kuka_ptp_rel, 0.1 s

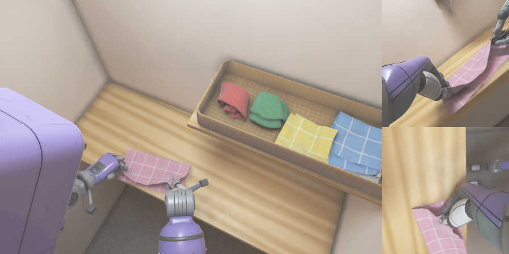R joints 17 5 -27 108 14 -85 161, 409 6 838, 57 66 -49, -33 -37 -87, 0, tips 15 42 124, 21 51 126, 3 47 126, -13 47 121. L joints -11 12 2 117 27 -30 -17, 381 198 831, 40 -9 -91, -89 19 -41, 0, tips 14 -41 125, 22 -50 125, 4 -48 126, -12 -46 121. Torso joints 505. Base. Camera 183 -213 1748, 42 26 -87, 44 -90 -5

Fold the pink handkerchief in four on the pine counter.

R: PTP_REL {A1 -0.23, A2 0.00, A3 -0.18, A4 0.06, A5 -0.39, A6 -0.09, A7 0.08}
L: PTP_REL {A1 -0.15, A2 -0.04, A3 0.02, A4 0.01, A5 -0.13, A6 -0.31, A7 0.09}
